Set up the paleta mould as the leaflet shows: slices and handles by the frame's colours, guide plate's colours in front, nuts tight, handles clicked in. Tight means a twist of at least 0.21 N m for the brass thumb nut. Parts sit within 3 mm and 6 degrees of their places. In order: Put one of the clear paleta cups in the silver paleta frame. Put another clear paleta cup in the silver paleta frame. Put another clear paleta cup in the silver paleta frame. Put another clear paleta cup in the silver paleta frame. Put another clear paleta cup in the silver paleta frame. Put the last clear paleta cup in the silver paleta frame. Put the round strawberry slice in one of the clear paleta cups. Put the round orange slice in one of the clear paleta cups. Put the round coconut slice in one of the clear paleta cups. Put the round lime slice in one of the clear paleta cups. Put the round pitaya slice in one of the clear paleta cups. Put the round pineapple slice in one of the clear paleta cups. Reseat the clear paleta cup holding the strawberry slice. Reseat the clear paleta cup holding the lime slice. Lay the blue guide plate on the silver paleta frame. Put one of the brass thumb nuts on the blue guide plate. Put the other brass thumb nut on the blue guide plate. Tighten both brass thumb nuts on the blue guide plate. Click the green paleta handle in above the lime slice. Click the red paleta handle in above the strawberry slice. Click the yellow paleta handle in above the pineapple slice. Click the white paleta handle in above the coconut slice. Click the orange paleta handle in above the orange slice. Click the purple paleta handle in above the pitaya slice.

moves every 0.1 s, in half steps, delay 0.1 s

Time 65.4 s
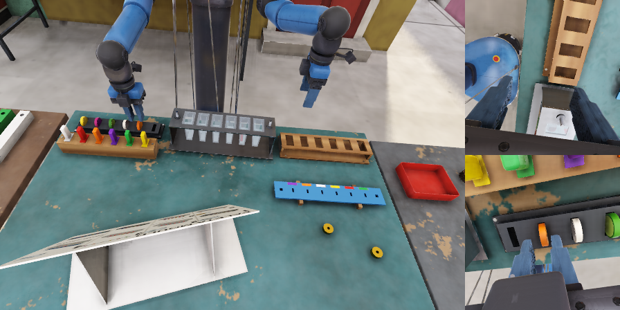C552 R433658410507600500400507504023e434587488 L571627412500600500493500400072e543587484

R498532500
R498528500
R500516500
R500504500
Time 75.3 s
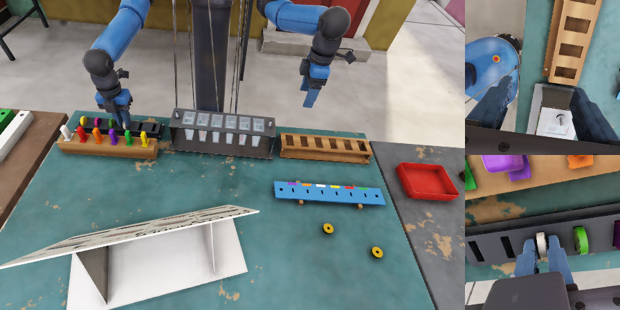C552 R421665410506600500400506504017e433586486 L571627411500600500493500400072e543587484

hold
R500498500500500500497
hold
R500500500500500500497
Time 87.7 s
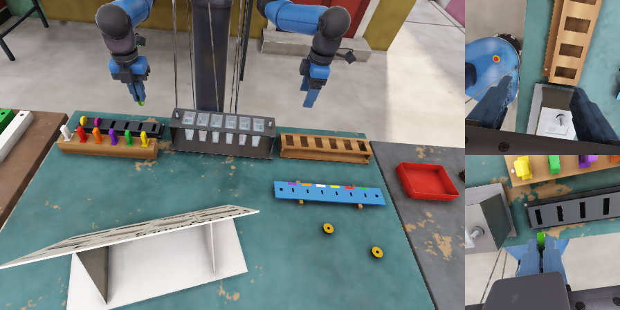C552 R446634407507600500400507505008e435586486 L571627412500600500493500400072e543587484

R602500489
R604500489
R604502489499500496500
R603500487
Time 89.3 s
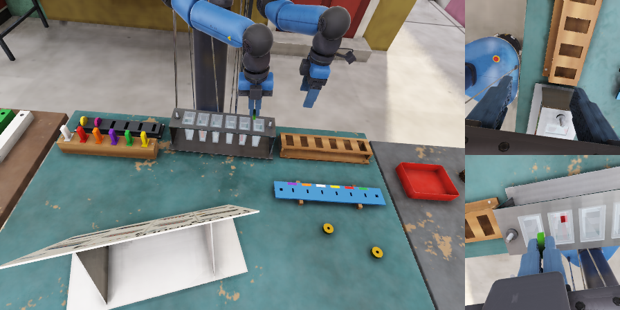C552 R533635398511599500401511507008e470572455 L571627411500600500493500400072e543587484

R518498499
hold
hold
hold
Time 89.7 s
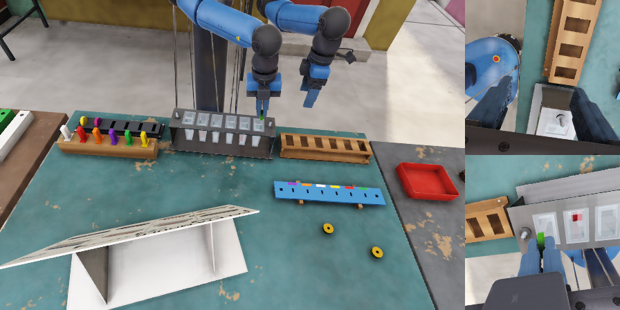C552 R535634398512599499401512507008e471571454 L571627412500600500493500400072e543587484

R498512500
R498526500
R498536500
R498538500
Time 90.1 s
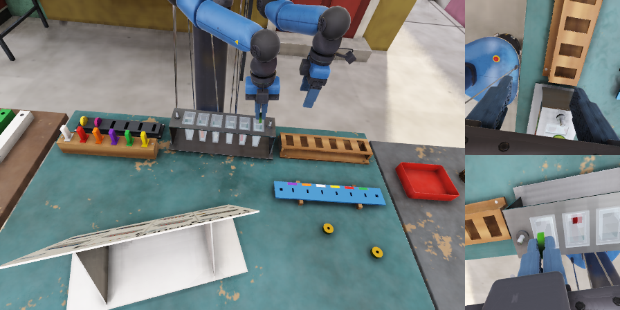C552 R535639398512599499401512507008e471570454 L571627412500600500493500400072e543587484

R498536500
R500528500500500498508
R500514500
R500504500
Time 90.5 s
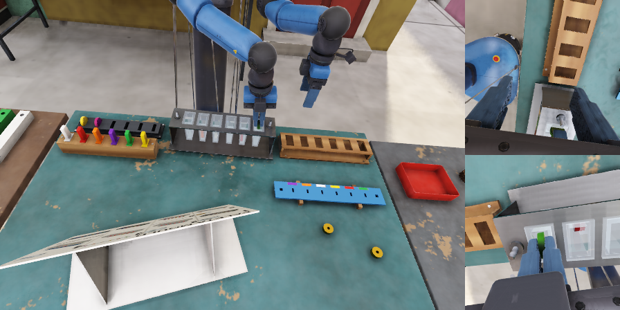C552 R535646398512599499401512507011e472570453 L571627411500600500493500400072e543587484

hold
hold
hold
hold
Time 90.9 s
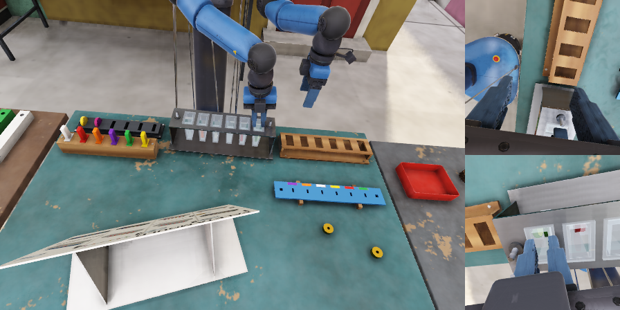C552 R535646398512599499401512507016e472570453 L571627412500600500493500400072e543587484

hold
hold
R498486502
R496472503500500500507
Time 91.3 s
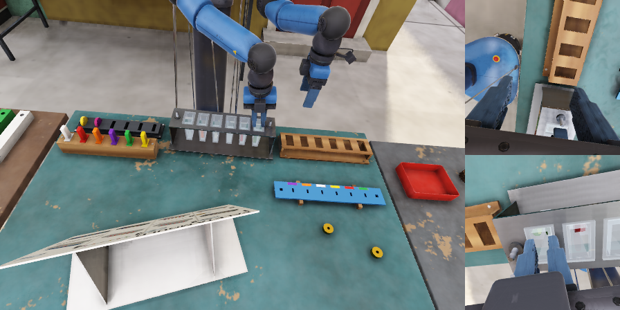C552 R535645398512599499401512507016e472570453 L571627411500600500493500400072e543587484

R484470503
R464476505500500502500
R440486505
R418496507
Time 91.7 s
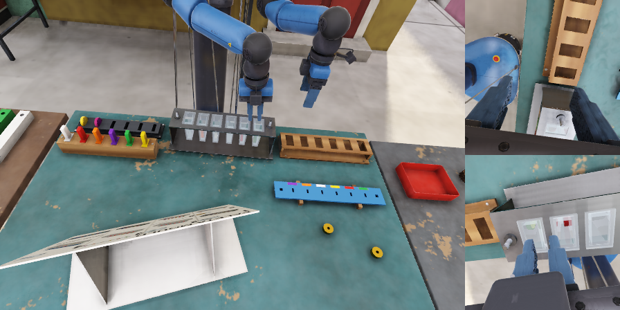C552 R529639399512599499401512507023e468573456 L571627412500600500493500400072e543587484

R404500510
R400500510500500502500
R400502510
R400502510500498502500
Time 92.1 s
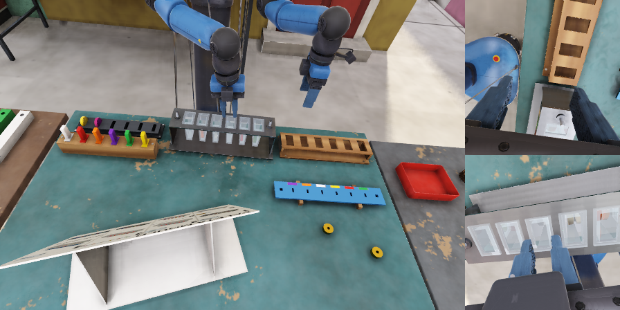C552 R508639401511599499401511507023e455580464 L571627411500600500493500400072e543587484

R400502510
R400502510
R398502511500500502500
R400500510
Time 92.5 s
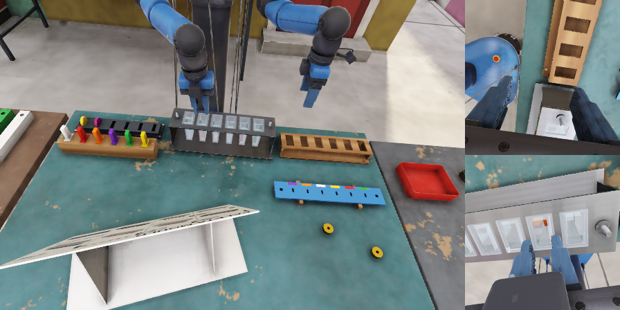C552 R485639403511599500401511506023e444584473 L571627411500600500493500400072e543587484

R400504510501500504500
R400508510
R400512510
R402514510498498502500
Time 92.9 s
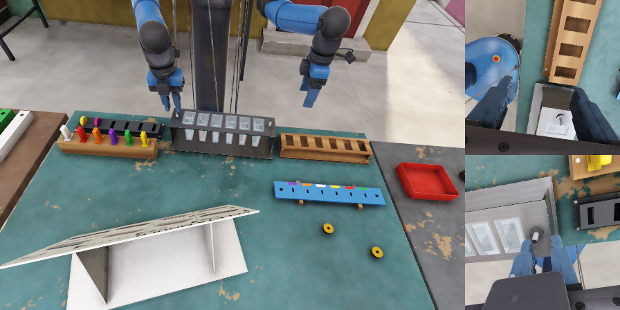C552 R460641405510599500401510506023e436586483 L571627412500600500493500400072e543587484

R402518510
R402524508
R402528508501500504500
R402528510
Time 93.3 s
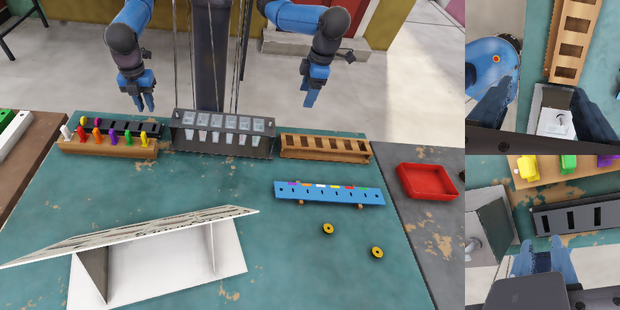C552 R438646408509600500401509505023e434587488 L571627412500600500493500400072e543587484

R402528508
R404528508
R404526508
R402526508499498504500
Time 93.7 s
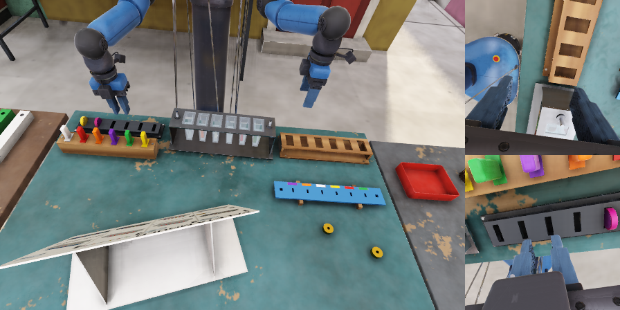C552 R417652410509600500401509505023e433586486 L571627412500600500493500400072e543587484

R406526507
R414524506
R436518506
R460512503
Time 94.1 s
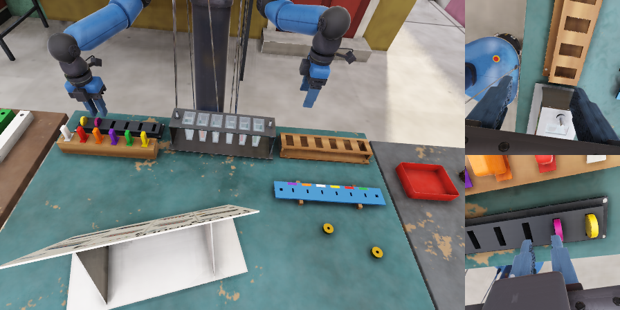C552 R400656411508600500400508504023e431586483 L571627412500600500493500400072e543587484

R482506499
R496500499
R500498500500500502500
hold
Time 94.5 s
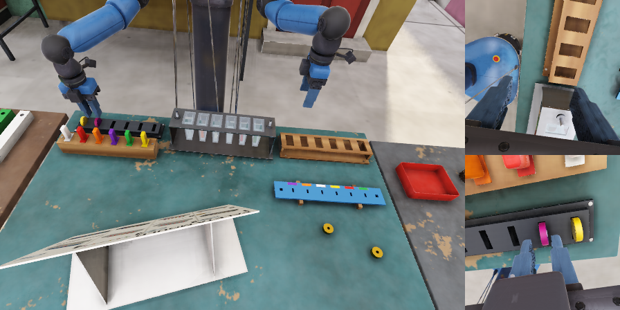C552 R397657411507600500400507504023e430586481 L571627411500600500493500400072e543587484

R500502500
R500514498
R500526498
R498530500
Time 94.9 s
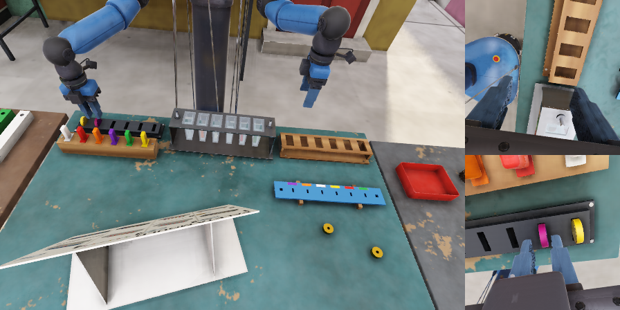C552 R397661411507600500400507504023e429586481 L571627412500600500493500400072e543587484

R498526500
R500516500
hold
hold
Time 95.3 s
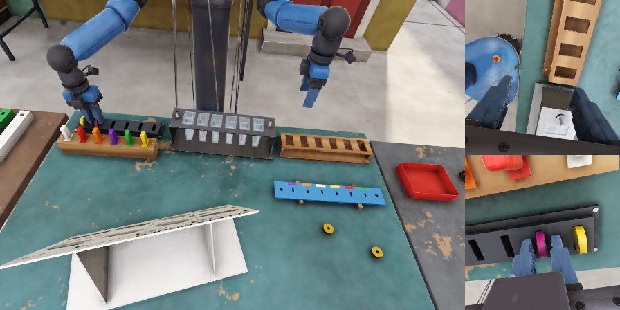C552 R397664411507600500400507504023e429586480 L571627411500600500493500400072e543587484

R500500502500500500497
hold
hold
hold
R500498500500500500497
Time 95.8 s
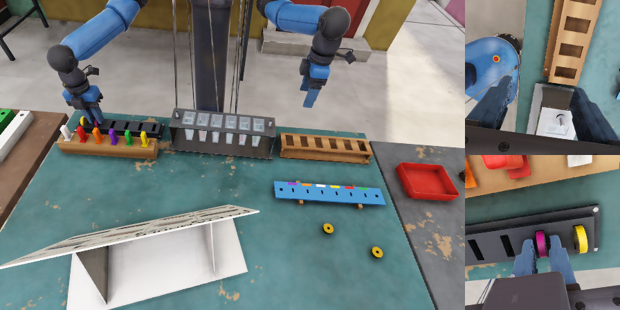C552 R397665411507600500400507504020e429586480 L571627411500600500493500400072e543587484

hold
R500500500500500500497
hold
R500500500500500500497
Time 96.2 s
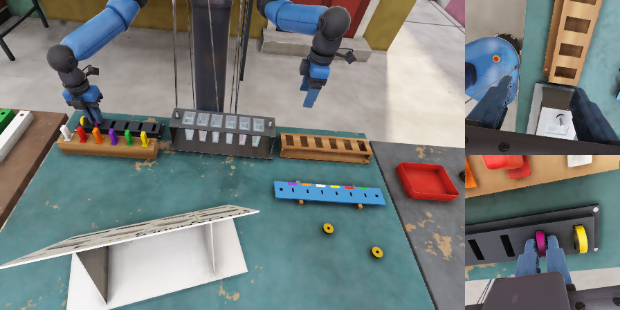C552 R397665411507600500400507504014e429586480 L571627412500600500493500400072e543587484

hold
R500498500500500500497
hold
R500500500
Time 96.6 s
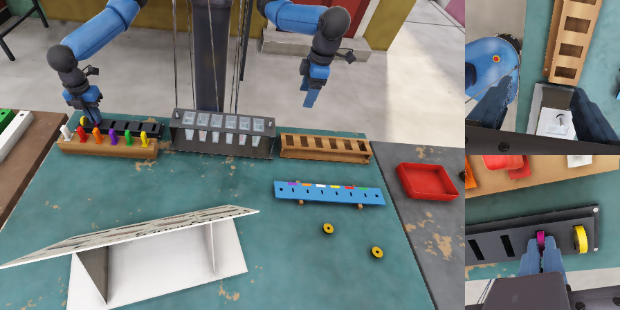C552 R397664411507600500400507504008e429586480 L571627411500600500493500400072e543587484

R500500500500500500497
hold
hold
hold
R500486500
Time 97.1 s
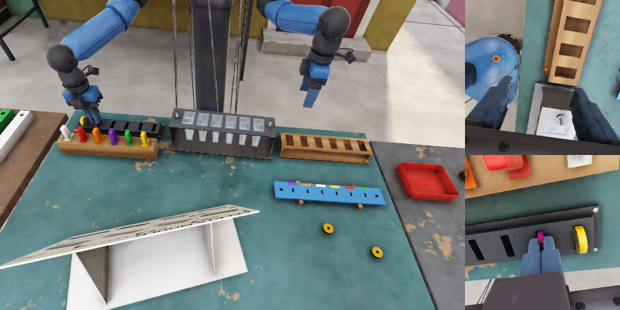C552 R397664411507600500400507504005e429586480 L571627411500600500493500400072e543587484

R500468500500500500507
R500442500
R502420500
R512410500
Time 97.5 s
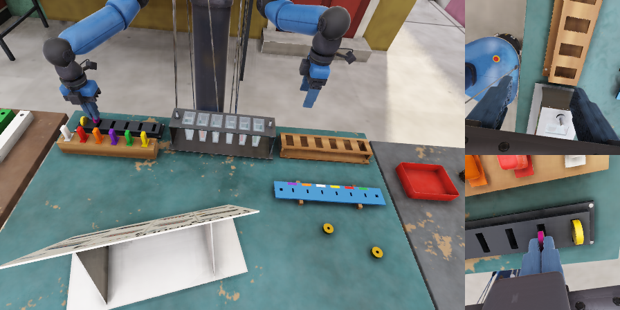C552 R396655411506600499400506504005e430586482 L571627411500600500493500400072e543587484

R528412499
R548428495
R566448492502500498500
R584468491
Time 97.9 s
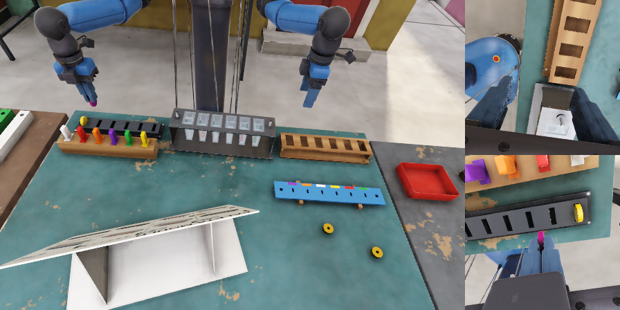C552 R404637410506600500400506504006e432586484 L571627412500600500493500400072e543587484

R595484488499502496500
R601494487499502496500
R602500489
R602502489499502496500
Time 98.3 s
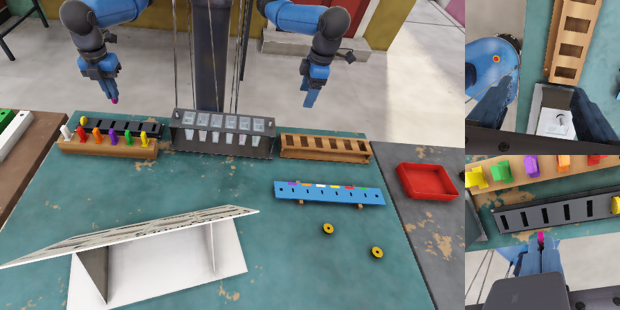C552 R426634408507600500400507505006e434586487 L571627412500600500493500400072e543587484

R601500487
R601500487499500496500
R601500487501500496500
R601500487501502496500
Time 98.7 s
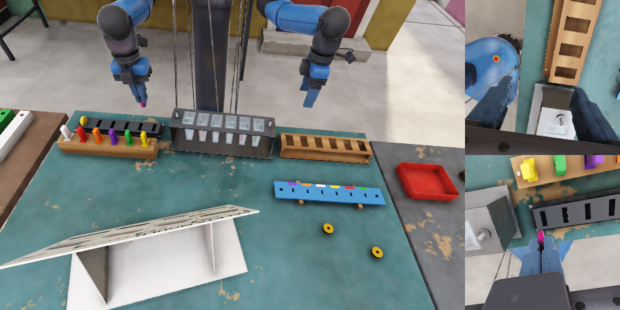C552 R448634406509600499401509506006e435586484 L571627412500600500493500400072e543587484

R601500487499502496500
R597500488
R590500489499500496500
R566500492
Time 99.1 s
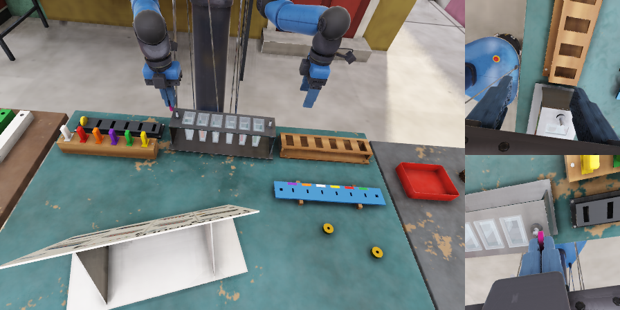C552 R470634403511599499401511507006e439586478 L571627411500600500493500400072e543587484

R542500494
R520500496
hold
hold
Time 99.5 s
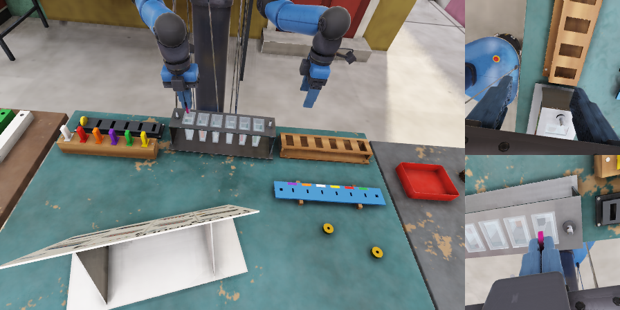C552 R477634402512599499401512507006e440585476 L571627411500600500493500400072e543587484

hold
hold
R500512500
R500524502
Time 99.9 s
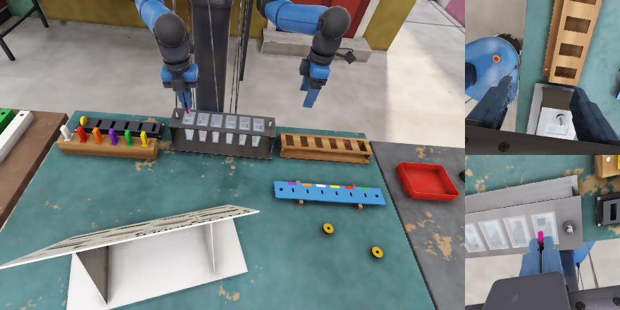C552 R477634402512599499401512507006e440585476 L571627412500600500493500400072e543587484

R500534502
R500540500
R500536500
R500526500500500500510
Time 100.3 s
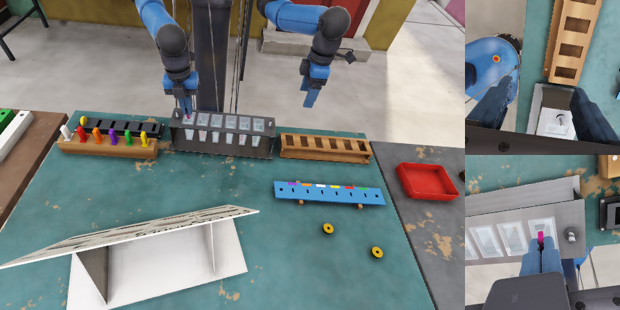C552 R477642403512599500401512507006e440585477 L571627412500600500493500400072e543587484

R500514500
hold
hold
hold
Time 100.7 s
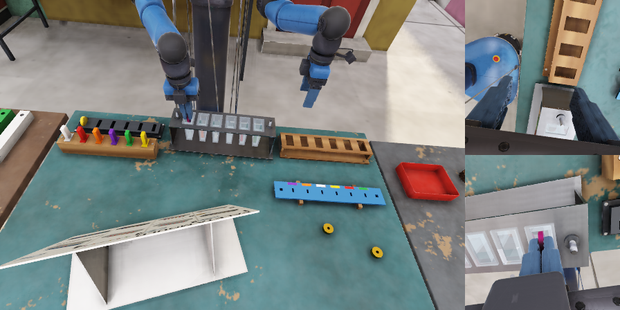C552 R477645402512599500401512506015e440585477 L571627411500600500493500400072e543587484

hold
hold
hold
hold
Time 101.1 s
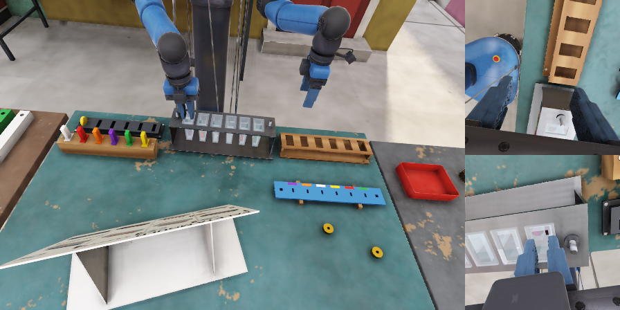C552 R477645402512599500401512507016e440585477 L571627412500600500493500400072e543587484

hold
hold
hold
hold
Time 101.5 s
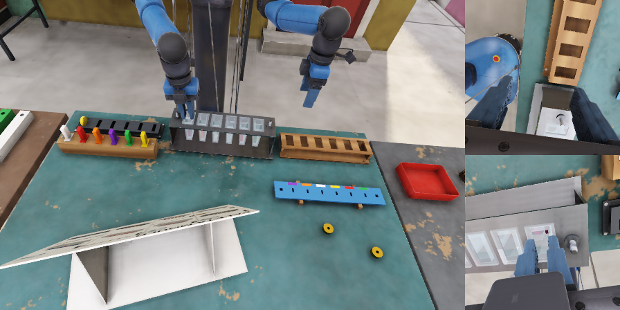C552 R477645402512599500401512507016e440585477 L571627411500600500493500400072e543587484

hold
hold
R498486500
R496474501500500500507
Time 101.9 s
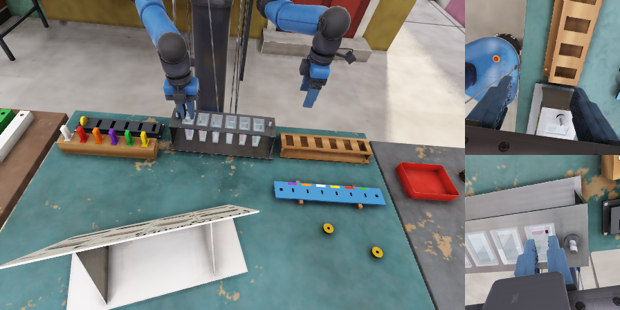C552 R477645403512599500401512507016e440585477 L571627411500600500493500400072e543587484

R482472503
R466476504
R442488507
R420500509
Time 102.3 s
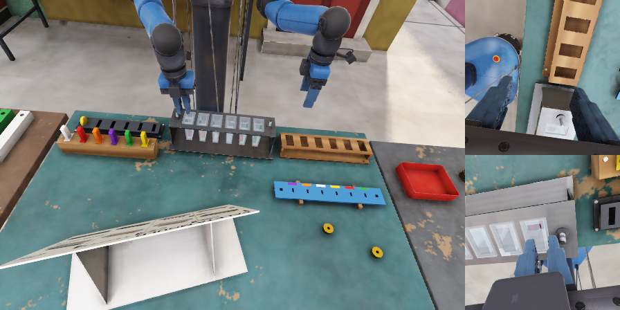C552 R472639403512599499401512506021e438586479 L571627411500600500493500400072e543587484

R406510511498500502500
R402516510
R402520510501498504500
R402522510
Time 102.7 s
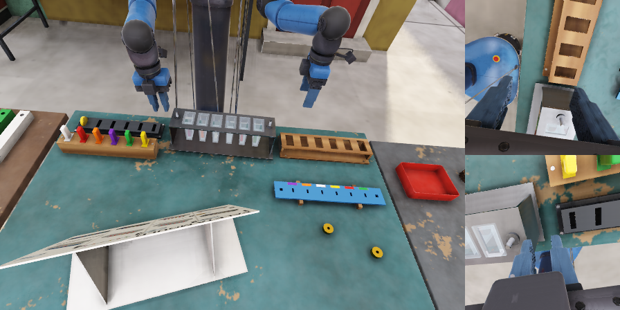C552 R451642405511599499401511506023e435586485 L571627412500600500493500400072e543587484

R402522510
R402522510
R402524510499500504500
R402524510
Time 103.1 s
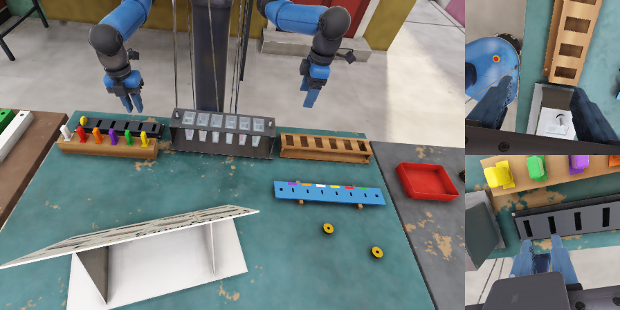C552 R432646407511599500401511506023e434586487 L571627411500600500493500400072e543587484

R402524510501498504500
R402522510
R400522510
R402522510499500504500
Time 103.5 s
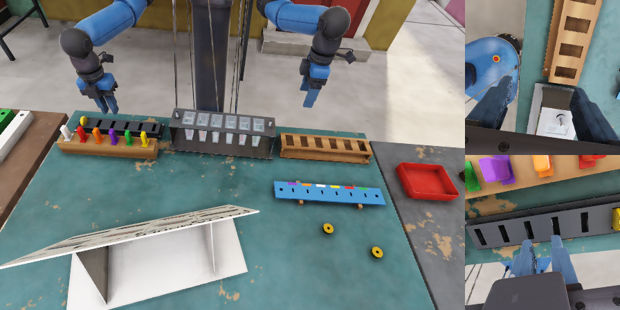C552 R410651409509600500401509505023e432586484 L571627412500600500493500400072e543587484

R406522509
R414520508501498504500
R436514506
R462508503
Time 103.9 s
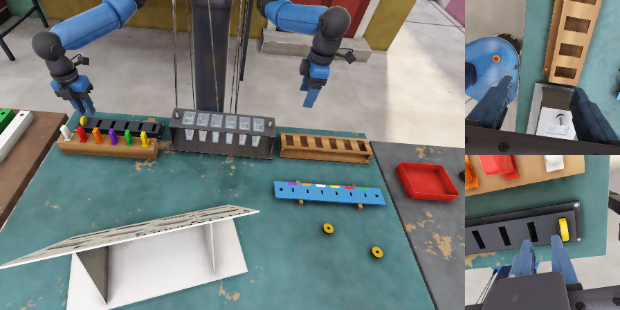C552 R390656412508600500400508504023e427586479 L571627412500600500493500400072e543587484

R482502501
hold
hold
hold
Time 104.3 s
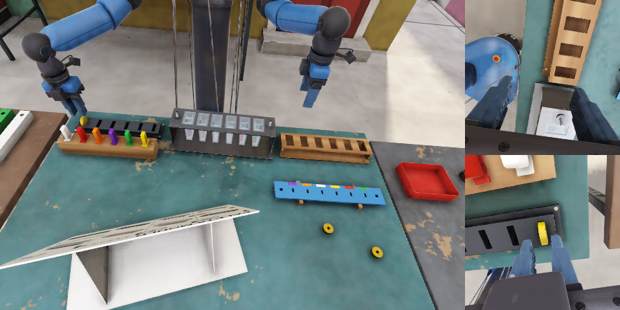C552 R385657412507600500400507504023e425585477 L571627411500600500493500400072e543587484

R500514500
R500528498
R500532498
R500530500
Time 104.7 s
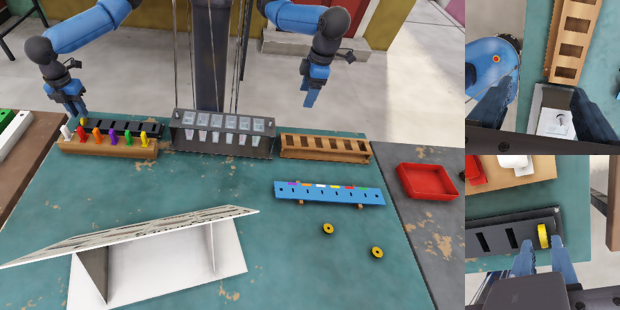C552 R385660412507600500400507504023e425585476 L571627412500600500493500400072e543587484

R500518502
hold
R500500500
R500500500500500500497
hold
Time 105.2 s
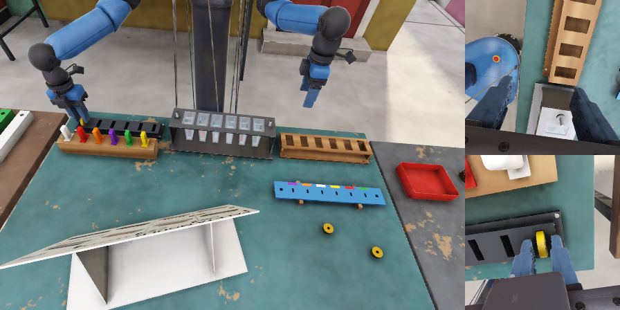C552 R385665412507600500400507504023e424585475 L571627412500600500493500400072e543587484

hold
hold
R502500500500500500497
hold
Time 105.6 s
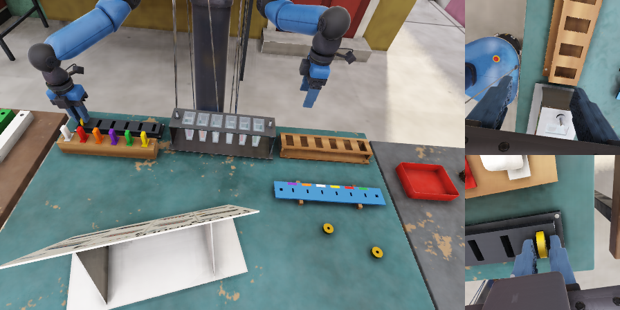C552 R385665412507600500400507504016e424585475 L571627411500600500493500400072e543587484

R500498502500500500497
hold
R500500500500500500497
hold
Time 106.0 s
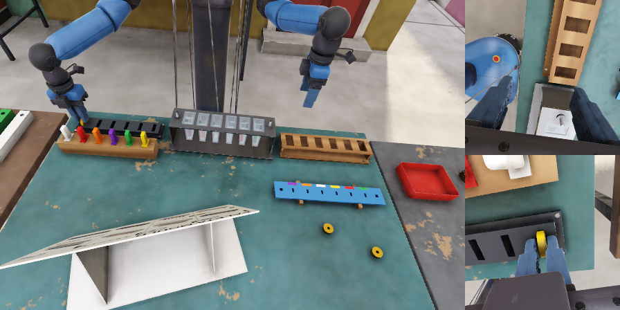C552 R385664412507600500400507504014e424585476 L571627412500600500493500400072e543587484

R500500500500500500497
hold
hold
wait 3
R500486500
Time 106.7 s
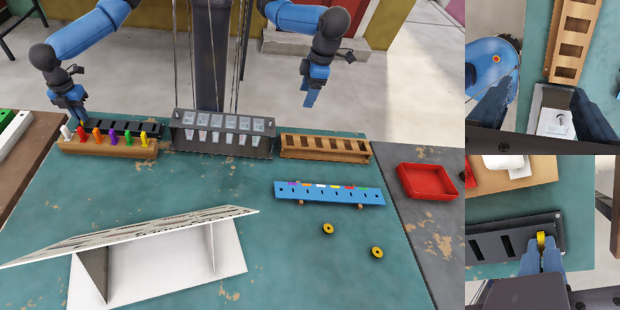C552 R385665412507600500400507504008e424585475 L571627412500600500493500400072e543587484

R500466500
R500442500
R502420500
R512408500
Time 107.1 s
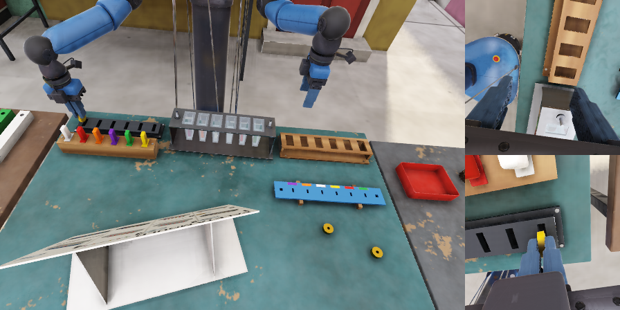C552 R385657412507600500400507504008e425585477 L571627411500600500493500400072e543587484

R526410499
R546426496
R566446492
R586468492
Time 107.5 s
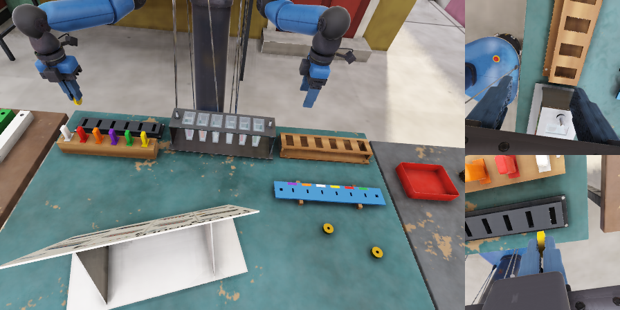C552 R392637411506600499400506504008e429586481 L571627412500600500493500400072e543587484

R598484490500500498500
R602494491499502496500
R602500491
R604502491
